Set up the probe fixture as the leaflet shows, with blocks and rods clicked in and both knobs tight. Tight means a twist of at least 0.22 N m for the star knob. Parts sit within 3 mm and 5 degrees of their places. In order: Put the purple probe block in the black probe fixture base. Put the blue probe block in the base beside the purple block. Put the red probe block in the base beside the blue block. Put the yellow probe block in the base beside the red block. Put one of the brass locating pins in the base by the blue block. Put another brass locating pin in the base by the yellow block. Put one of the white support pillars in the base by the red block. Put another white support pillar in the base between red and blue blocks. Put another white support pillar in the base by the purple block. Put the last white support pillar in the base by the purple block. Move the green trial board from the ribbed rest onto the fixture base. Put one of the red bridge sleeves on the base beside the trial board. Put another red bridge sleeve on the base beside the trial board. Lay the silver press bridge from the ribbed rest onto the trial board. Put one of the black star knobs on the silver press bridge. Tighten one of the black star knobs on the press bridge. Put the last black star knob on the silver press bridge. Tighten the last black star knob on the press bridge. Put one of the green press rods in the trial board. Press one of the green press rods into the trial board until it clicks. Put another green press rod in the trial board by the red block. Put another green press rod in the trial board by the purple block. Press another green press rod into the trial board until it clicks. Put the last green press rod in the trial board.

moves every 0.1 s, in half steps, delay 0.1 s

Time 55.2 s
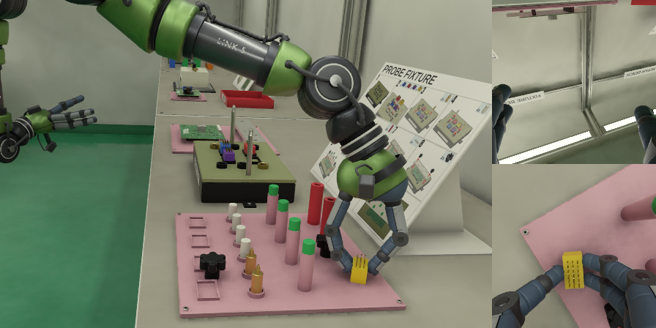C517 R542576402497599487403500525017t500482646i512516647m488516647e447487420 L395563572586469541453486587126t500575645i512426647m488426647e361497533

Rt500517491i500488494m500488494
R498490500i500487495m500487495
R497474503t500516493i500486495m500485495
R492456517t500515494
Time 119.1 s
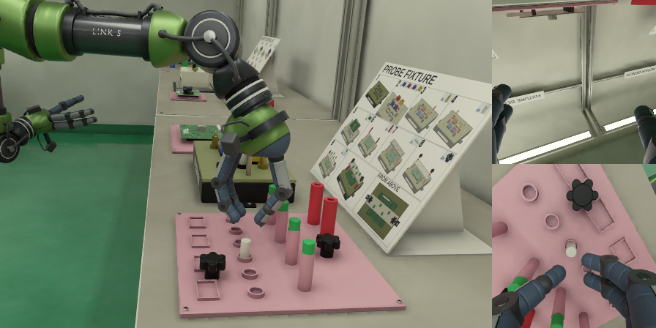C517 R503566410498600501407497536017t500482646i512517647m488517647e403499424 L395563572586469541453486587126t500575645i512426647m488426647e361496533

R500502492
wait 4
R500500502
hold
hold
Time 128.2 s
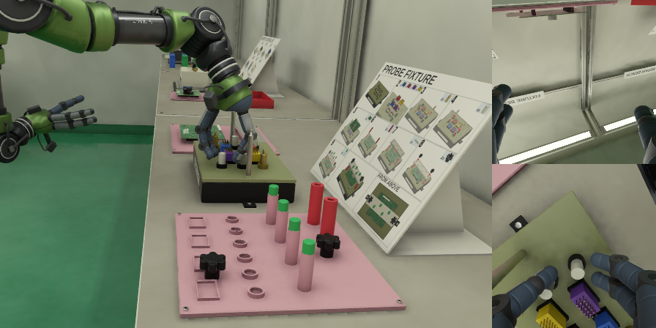C517 R491565486497600500407497536035t500474646i512526646m488525647e413498435 L395563572586469541453487587126t500575645i512426647m488426647e361496533

R499474498
R494464507500498500500
R490462524500496500500
R480466549500492500500
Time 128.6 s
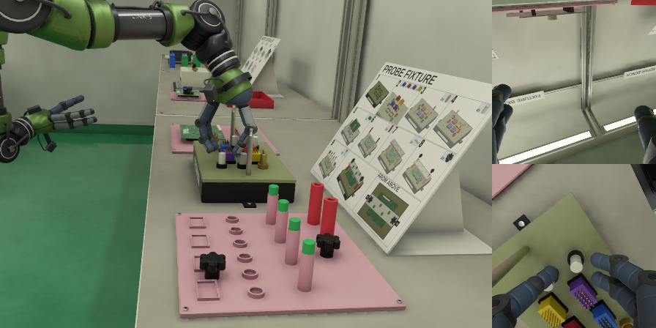C517 R491560487497600500406497535035t500474646i512526646m488525647e413498435 L395563572586469541453486587126t500575645i512426647m488426647e361496533

R472466575500486500500
R462466598500480500500
R459464611500476498500
R456464615500472498500
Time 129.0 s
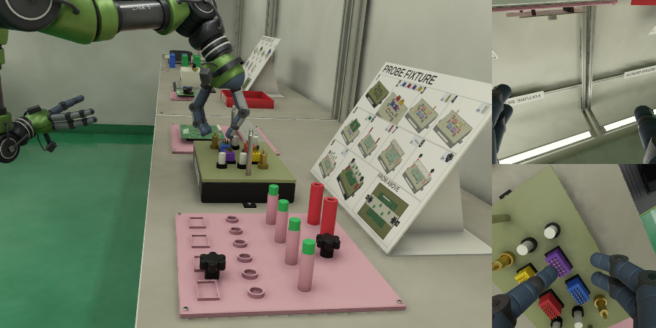C517 R485553504498600499403498523035t500474646i512526646m488526647e414497440 L395563572586469541453487587126t500575645i512426647m488426647e361496533

R456464617500468498500
R454464616500468498500
R454464616500466500500
R454462616502468500500
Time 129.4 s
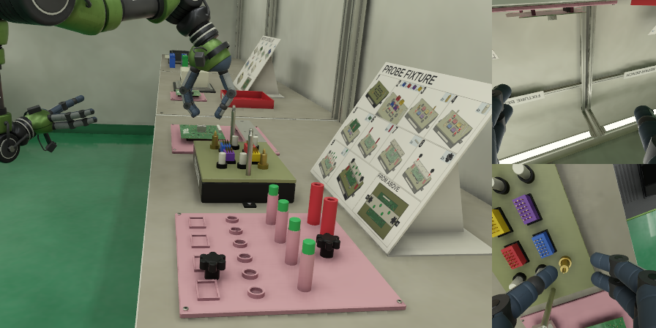C517 R477547525499600499400499504035t500474646i512526646m488526647e416495450 L395563572586469541453487587126t500575645i512426647m488426647e361496533

R454462616502468499500
R456464613502472499500
R458466607502476499500
R464470590502482500500
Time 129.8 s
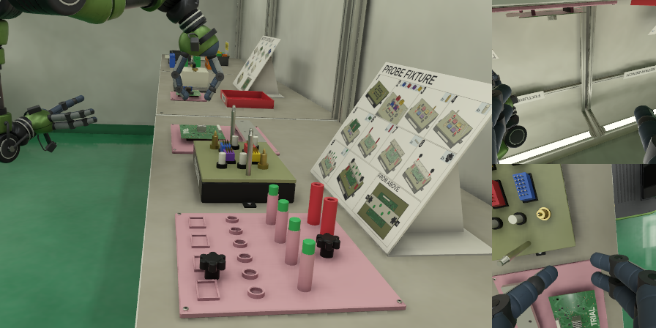C517 R470542542500600499401500490035t500474646i512526646m488526647e418490462 L395563572586469541453487587126t500575645i512426647m488426647e361496533

R471476569502488500500
R481484543502492500500
R491490520
hold
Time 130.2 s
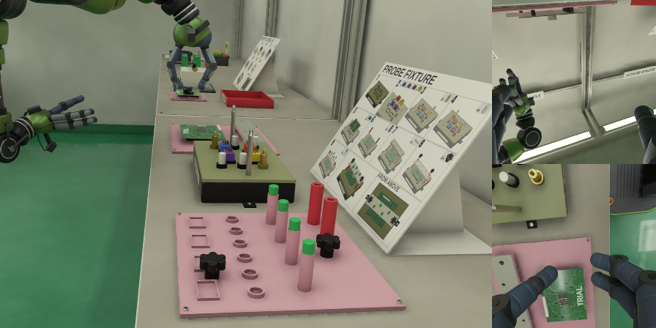C517 R467539551500600499401500484035t500474646i512526646m488526647e418487468 L395563572586469541453487587126t500575645i512426647m488426647e361496533

R498498500
hold
hold
B501503500
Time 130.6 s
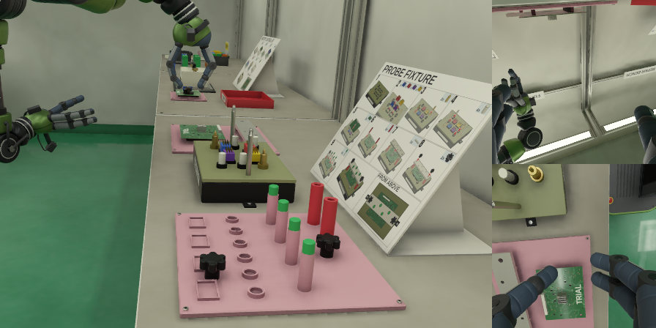C517 R466539552500600500401500483035t500474646i512526646m488526647e418487468 L395563572586469541453487587126t500575645i512426647m488426647e361496533

B503512500
B507525500
B511537500
B513545500
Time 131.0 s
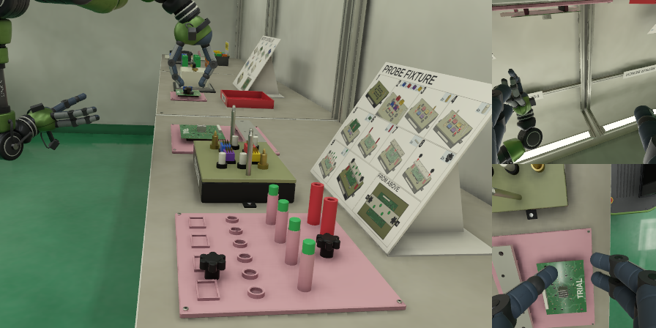C517 R468539563500600500401500484035t500474646i512526646m488526647e419487478 L396562584586469541453486587126t500575645i512426647m488426647e362496544

B514550500
B514550500
B513546500
B511539500
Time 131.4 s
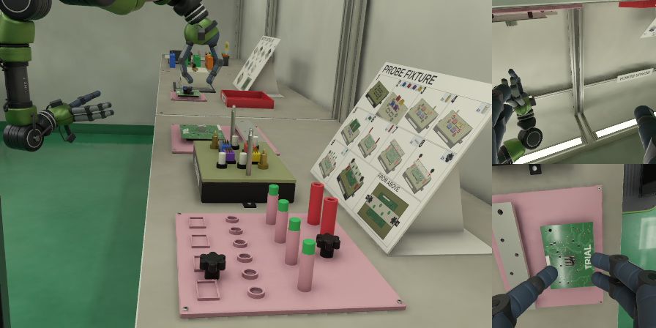C517 R471540587500600499401500483035t500474646i512526646m488526647e422487501 L399563608586470541453487587126t500575645i512426647m488426647e365496566

B508529499
B505516499
hold
hold
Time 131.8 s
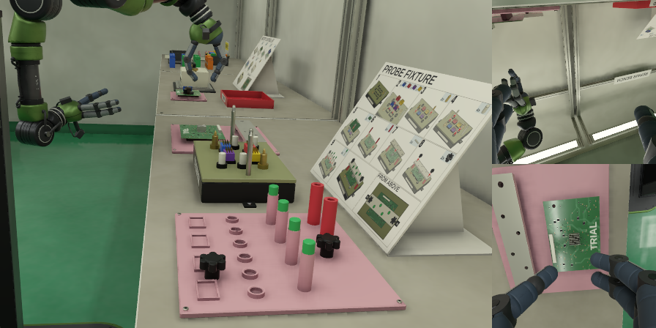C517 R472539593500600500401500484035t500474646i512526646m488526647e423487509 L400563614586469541453487588126t500575645i512426647m488426647e366496574

hold
hold
hold
hold
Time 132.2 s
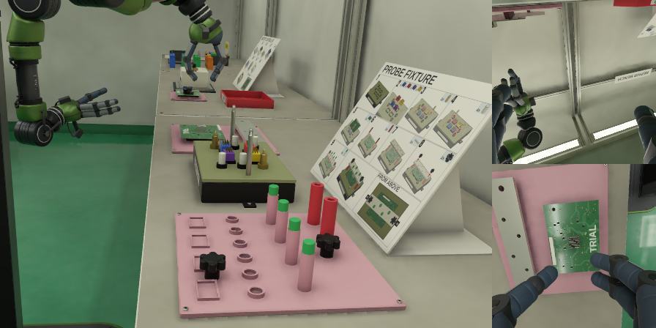C517 R471539592500600500401500484035t500474646i512526646m488526647e423487509 L400563612586469541453486587126t500575645i512426647m488426647e366496574

hold
hold
hold
hold
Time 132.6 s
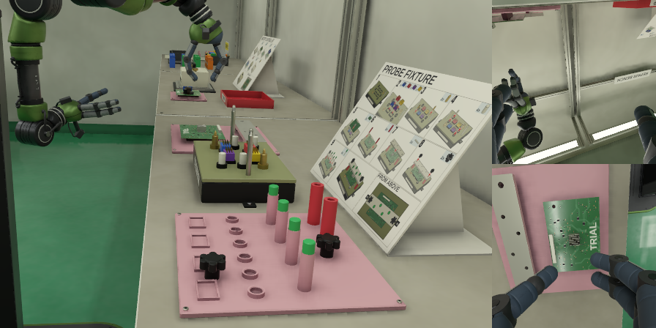C517 R472539592500600500401500484035t500474646i512526646m488526647e423487509 L400563613586469541453487587126t500575645i512426647m488426647e366496574

hold
hold
hold
R499502498 L500502498e500502500
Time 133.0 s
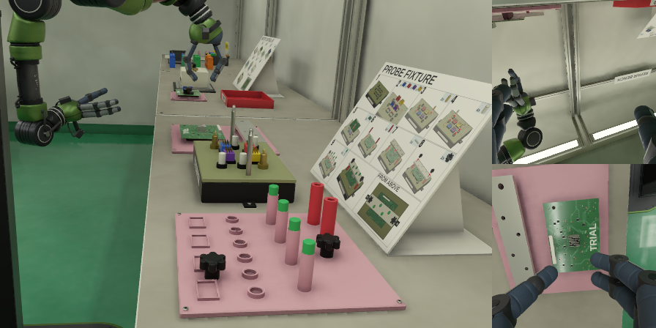C517 R472539592500600500401500484035t500474646i512526646m488526647e423487509 L400563613586469541453487587126t500575645i512426647m488426647e366496574

R499512496e500514500 L499512498e500514500
R499528496e500530500 L499528498e500528500
R499544498e500544500 L499544498e520548501
R499558498e500550500 L499560498e560562500
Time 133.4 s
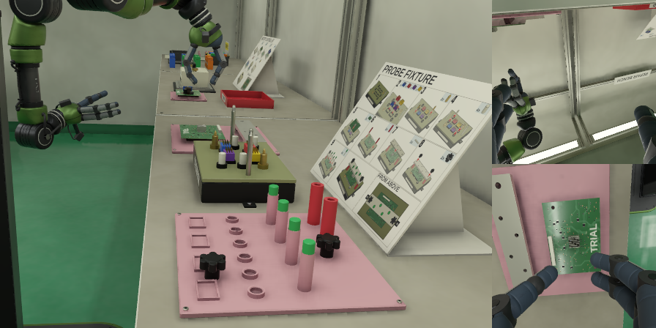C517 R471545592500600500401500484035t500474646i512526646m488526647e423491509 L400568613586469541453487587126t500575645i512426647m488426647e367501574

R500564500e500554500 L500566498e556566499
R500562498e500556500 L500564498e533562500
R500558498e500556500 L499560498e508558500
R499556498e500556500 L499558498e502556500
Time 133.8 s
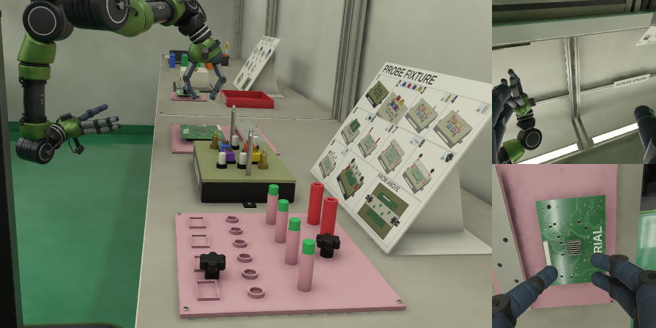C517 R472554592500600500401500484035t500474646i512526646m488526647e423500509 L400578613586470541453487588126t500575645i512426647m488426647e374512574

R497554497e500556500 L499558498e500556500
R499554498e500556500 L499556498e500556500
R499546498e500556500 L499550498e461548501
R500534498e500546500 L499536498e436532501
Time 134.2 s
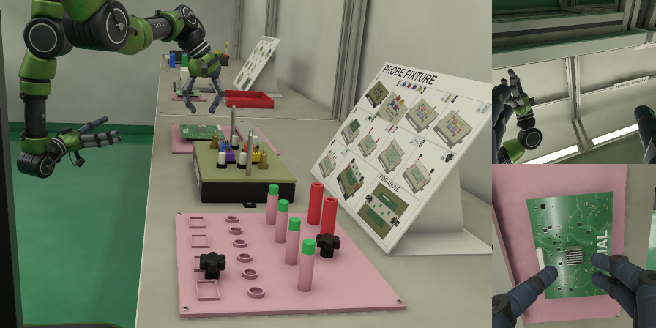C517 R472564592500600500401500484035t500474646i512526646m488526647e423510509 L400587613586470541453487587126t500575645i512426647m488426647e373521574

Le447516500
hold
hold
hold
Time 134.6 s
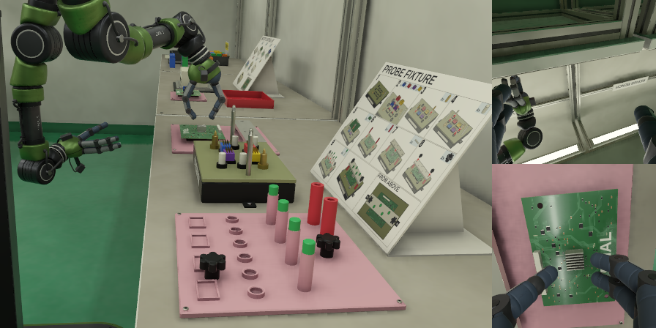C517 R472566592500600500401500484035t500474646i512526646m488526647e423514509 L400590613586469541453487587126t500575645i512426647m488426647e366523574

hold
R498512500
R498522501
R495532503
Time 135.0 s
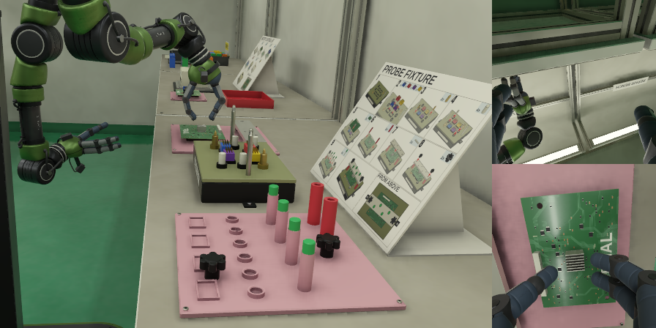C517 R472568592500600500401499484035t500474646i512526646m488526647e423514509 L400590613586469541453487587126t500575645i512426647m488426647e366523574

R498536501
R498534500
R500526498
R500516498
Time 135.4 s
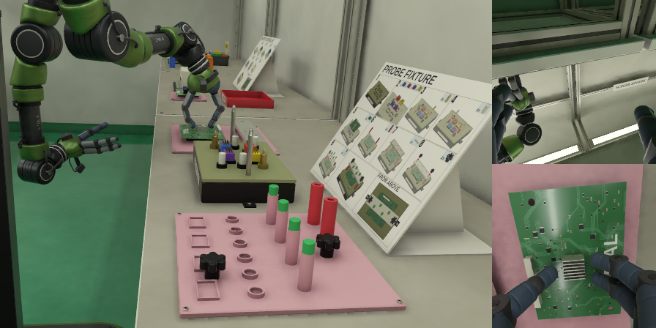C517 R471573593500600500401499484035t500474646i512526646m488526647e423513510 L400590613586469541453487587126t500575645i512426647m488426647e366523574

hold
hold
R499498498
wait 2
Rt500509500i500492500m500491500
Rt500513500i500489500m500488500
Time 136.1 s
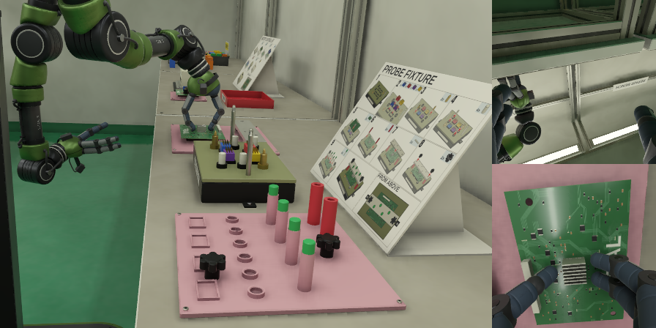C517 R471574593500600500401500484032t500475646i512524646m488524647e423513509 L400590613586469541453487587126t500575645i512426647m488426647e366523574

Rt500512500i500488500m500488500
Rt500501499i500495500m500499499
Rt500506497i500497498m500495498
Rt500511495i500494497m500492497
